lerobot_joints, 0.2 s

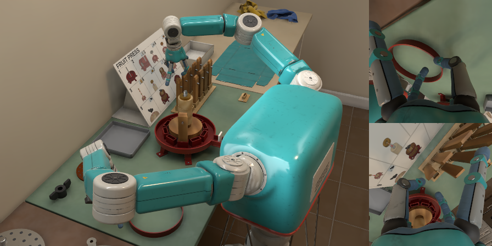R joints 115 45 -95 67 107 -96 -147, 574 -223 984, 3 -20 -98, -99 -15 0, 32, tips 0 -22 123, 92 0 112, 0 22 123, -94 0 111. L joints 95 87 -99 112 -61 77 68, 368 352 833, -29 -18 -94, 79 52 -34, 19, tips 0 18 123, 97 0 108, 0 -15 122, -94 0 111. Torso joints 316. Base. Camera -257 950 1760, 45 -67 -59, -83 -56 0
{"right_j1.pos": 114.6, "right_j2.pos": 45.0, "right_j3.pos": -94.7, "right_j4.pos": 66.6, "right_j5.pos": 107.4, "right_j6.pos": -96.1, "right_j7.pos": -146.8, "right_grip.pos": 25, "right_thumb_x.pos": 0.0, "right_thumb_y.pos": -22.5, "right_thumb_z.pos": 123.3, "right_index_x.pos": 92.0, "right_index_y.pos": 0.0, "right_index_z.pos": 112.3, "right_middle_x.pos": 0.0, "right_middle_y.pos": 22.5, "right_middle_z.pos": 123.3, "right_ring_x.pos": -93.9, "right_ring_y.pos": 0.0, "right_ring_z.pos": 110.6, "left_j1.pos": 94.7, "left_j2.pos": 87.0, "left_j3.pos": -99.3, "left_j4.pos": 111.5, "left_j5.pos": -60.9, "left_j6.pos": 76.7, "left_j7.pos": 67.8, "left_grip.pos": 15, "left_thumb_x.pos": 0.0, "left_thumb_y.pos": 17.5, "left_thumb_z.pos": 122.7, "left_index_x.pos": 96.7, "left_index_y.pos": 0.0, "left_index_z.pos": 108.1, "left_middle_x.pos": 0.0, "left_middle_y.pos": -14.7, "left_middle_z.pos": 122.1, "left_ring_x.pos": -93.7, "left_ring_y.pos": 0.0, "left_ring_z.pos": 110.9, "t1.pos": 315.7, "forward.pos": 0.0, "left.pos": 0.0, "turn_left.pos": 0.0}

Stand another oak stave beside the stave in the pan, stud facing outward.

{"right_j1.pos": 112.9, "right_j2.pos": 46.3, "right_j3.pos": -94.9, "right_j4.pos": 67.3, "right_j5.pos": 105.4, "right_j6.pos": -94.7, "right_j7.pos": -149.8, "right_grip.pos": 25, "right_thumb_x.pos": 0.0, "right_thumb_y.pos": -22.5, "right_thumb_z.pos": 123.4, "right_index_x.pos": 95.0, "right_index_y.pos": 0.0, "right_index_z.pos": 109.3, "right_middle_x.pos": 0.0, "right_middle_y.pos": 22.6, "right_middle_z.pos": 123.6, "right_ring_x.pos": -96.1, "right_ring_y.pos": 0.0, "right_ring_z.pos": 108.5, "left_j1.pos": 94.8, "left_j2.pos": 87.0, "left_j3.pos": -99.3, "left_j4.pos": 111.5, "left_j5.pos": -60.9, "left_j6.pos": 76.7, "left_j7.pos": 67.8, "left_grip.pos": 9, "left_thumb_x.pos": 0.0, "left_thumb_y.pos": 16.5, "left_thumb_z.pos": 122.7, "left_index_x.pos": 95.7, "left_index_y.pos": 0.0, "left_index_z.pos": 108.1, "left_middle_x.pos": 0.0, "left_middle_y.pos": -16.7, "left_middle_z.pos": 123.1, "left_ring_x.pos": -96.7, "left_ring_y.pos": 0.0, "left_ring_z.pos": 107.9, "t1.pos": 315.7, "forward.pos": 0.0, "left.pos": 0.0, "turn_left.pos": 0.0}
